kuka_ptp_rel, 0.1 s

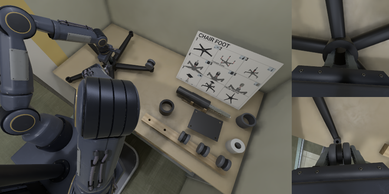R joints -28 39 17 110 -37 45 44, 367 44 128, 9 8 -99, 43 -90 -3, 54. L joints 3 47 1 83 -35 49 -57, 570 253 62, 10 9 -99, -97 -23 -12, 27. Torso joints 509. Base. Camera 221 -301 743, 36 27 -89, 57 -82 -2

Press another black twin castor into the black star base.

R: PTP_REL {A1 -0.47, A2 1.33, A3 -0.71, A4 -0.11, A5 -0.75, A6 -1.19, A7 0.80}
R: GRIP(43.9)
L: GRIP(34.8)
